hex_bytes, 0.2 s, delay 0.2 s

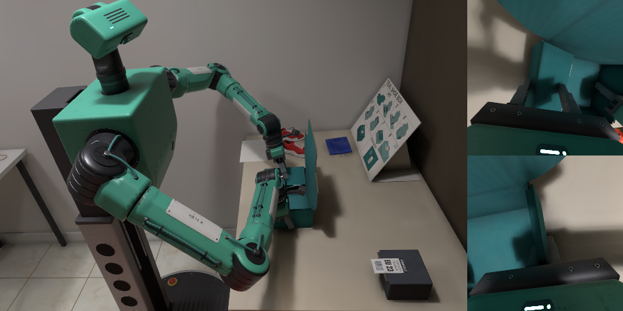R 93 918 918, 30 95 -2, -6 0 -100, 9. L 104 861 1139, 24 93 -28, -6 -27 -96, 56. Base. Camera 940, -7 55 83, 99 12 0

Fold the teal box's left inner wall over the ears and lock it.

800800800800800800ECE7E57DD86F95680485694D800800800
